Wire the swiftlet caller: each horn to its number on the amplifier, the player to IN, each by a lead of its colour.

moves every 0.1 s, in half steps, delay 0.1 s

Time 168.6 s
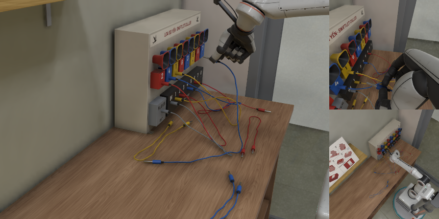C522 R552608615453586518547507588000t526551654i527579657m509564589r485561579l468559572e658540521

R516552594497492488500
R515554592499494494500
R512558590501494497500
R511564588502494499500
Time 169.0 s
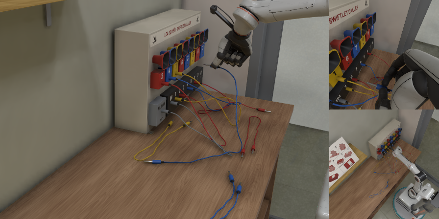C522 R555620635458590512541507591000t526551654i527579657m509564589r485561579l468559572e649542531

R508564587503496501500
R503568585501498502500t503511494
R499570580503498501500
R493574574503498501500
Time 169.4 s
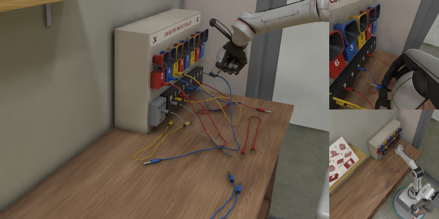C522 R555635653458590509537508593000t526551654i527579657m509564589r485561579l468559572e640547544

R484576568503498501500
R471580556
R462578540
R458562518
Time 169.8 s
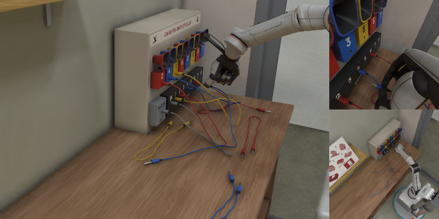C522 R550652667458590508535508593000t526551654i527579657m509564589r485561579l468559572e631555557

R464540499
R480516494
R494504496501500502500t502510495i500494497
Rt501506497i500496498
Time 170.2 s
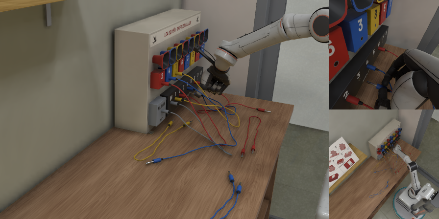C522 R544660667458590509535507593000t526551654i527579657m509564589r485561579l468559572e627558559

Rt500505498i500497499
hold
hold
R499498498
